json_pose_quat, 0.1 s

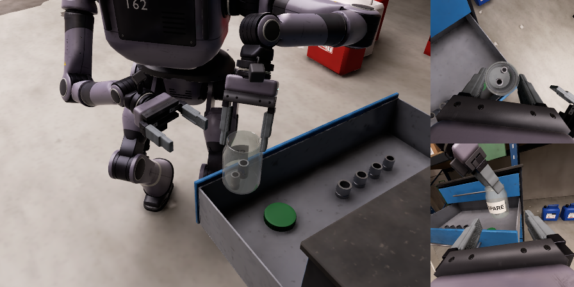R 458 169 219, 51 86 -9, 86 -51 0, 94. L 516 304 266, 50 -3 -87, -5 -100 0, 67. Camera 1099 378 742, -75 -17 -64, -22 98 0
{"right": {"position": [0.458, 0.169, 0.219], "rotation": [0.336, -0.641, -0.364, -0.587], "gripper": 0.094}, "left": {"position": [0.516, 0.304, 0.266], "rotation": [0.007, 0.966, -0.024, 0.258], "gripper": 0.067}}

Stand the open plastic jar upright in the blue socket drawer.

{"right": {"position": [0.445, 0.148, 0.221], "rotation": [0.336, -0.640, -0.364, -0.588]}, "left": {"position": [0.533, 0.348, 0.224], "rotation": [0.014, 0.965, -0.049, 0.257], "gripper": 0.061}}
